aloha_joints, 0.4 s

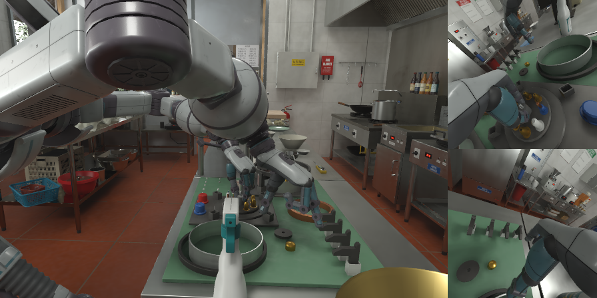R joints 147 35 -122 111 -113 80 -65, 759 -147 136, 0 0 -100, 80 -60 0, 85, tips 21 -14 152, 22 129 153, 8 54 93. L joints 121 61 -99 117 81 -41 7, 679 156 71, 3 -5 -100, -62 78 -6, 6, tips 22 -40 153, 24 -77 155, 9 -56 79. Torso joints 365. Camera 530 -848 466, 8 97 -22, 100 -9 1
[2.112, 1.069, -1.731, 2.045, 1.407, -0.718, 0.120, 0.05, 0.022, -0.040, 0.153, 0.024, -0.077, 0.155, 0.009, -0.056, 0.079, 2.562, 0.610, -2.133, 1.940, -1.965, 1.402, -1.130, 0.72, 0.021, -0.014, 0.152, 0.022, 0.129, 0.153, 0.008, 0.054, 0.093, 0.365]

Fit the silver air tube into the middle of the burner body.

[2.176, 1.022, -1.719, 1.965, 1.554, -0.767, 0.007, 0.08, 0.022, -0.038, 0.153, 0.023, -0.079, 0.155, 0.009, -0.055, 0.080, 2.562, 0.611, -2.133, 1.937, -1.964, 1.401, -1.133, 0.72, 0.021, -0.014, 0.152, 0.022, 0.129, 0.152, 0.008, 0.054, 0.093, 0.364]
